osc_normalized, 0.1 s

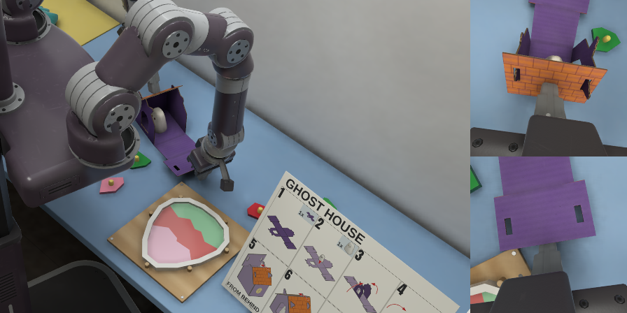R 355 -103 26, 1 33 -94, 100 -2 1, 0. L 362 139 101, -3 -43 -90, -100 4 1, 0. Base. Camera -377 -1076 1419, 44 52 -74, 82 -56 10

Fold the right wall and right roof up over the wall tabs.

[-0.001, 0.019, 0.059, 0.000, 0.000, 0.000, 1.00, 0.000, 0.000, 0.000, 0.000, 0.000, 0.000, 1.00, 0.000, 0.000, 0.000]
